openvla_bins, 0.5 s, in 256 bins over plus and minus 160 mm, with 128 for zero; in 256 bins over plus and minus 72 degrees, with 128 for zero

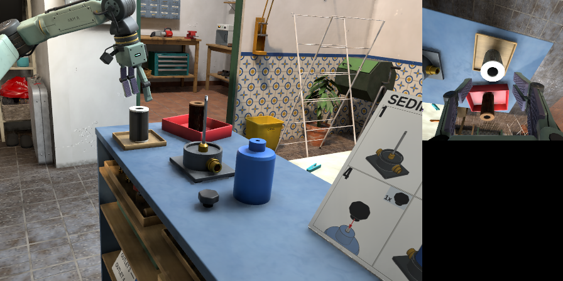R -210 -138 1072, 13 87 47, -66 -28 70, 80. Base. Camera 371, 7 -95 -32

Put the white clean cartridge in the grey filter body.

128 148 136 128 128 128 171 128 128 128
